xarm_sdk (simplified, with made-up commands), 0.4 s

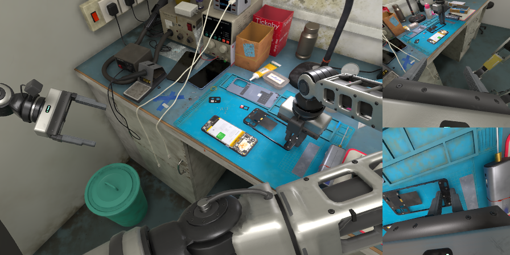R 231 -567 775, 0 0 -100, -95 -31 0, 20. L 453 -102 904, -41 -77 -49, -78 57 -26, 90. Camera -8 -188 1353, 58 -20 -79, -44 -89 -9
right.set_servo_cartesian([230.9, -567.5, 774.6, 179.9, -0.1, -72.1])
right.set_gripper_position(157)
left.set_servo_cartesian([452.6, -101.6, 903.6, -151.5, -56.4, -150.8])
left.set_gripper_position(695)

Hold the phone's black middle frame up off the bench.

right.set_servo_cartesian([232.9, -566.4, 783.7, 179.9, -0.1, -71.7])
right.set_gripper_position(119)
left.set_servo_cartesian([452.8, -101.9, 903.6, -151.6, -56.4, -150.8])
